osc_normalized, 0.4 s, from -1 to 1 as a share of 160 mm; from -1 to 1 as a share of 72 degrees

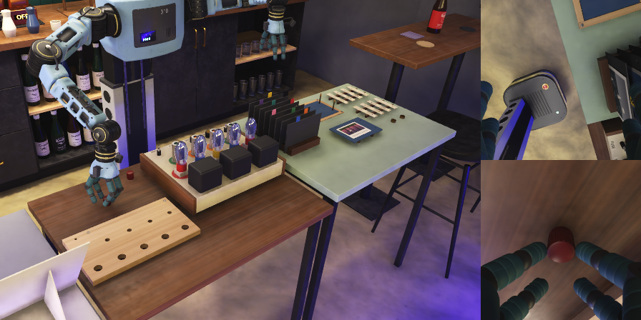R 481 -478 33, 10 -20 -97, 90 43 0, 23, tips 19 -19 131, 19 20 131, -19 19 131, -19 -20 131. L 372 399 305, 0 0 -100, 93 -37 0, 112, tips 19 66 131, 19 -66 131, -19 -66 131, -19 66 131. Base. Camera 1570 -1032 952, -57 62 -54, 70 71 7

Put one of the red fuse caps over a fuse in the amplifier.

[-0.003, 0.009, 0.010, 0.000, 0.000, 0.007, 0.94, 0.000, 0.041, -0.015, 0.000, -0.075, -0.033, 0.000, -0.073, -0.031, 0.000, 0.075, -0.031, 0.000, 0.000, 0.000, 0.000, 0.000, 0.000, -1.00, 0.000, 0.000, 0.000, 0.000, 0.000, 0.000, 0.000, 0.000, 0.000, 0.000, 0.000, 0.000, 0.000, 0.000, 0.000]
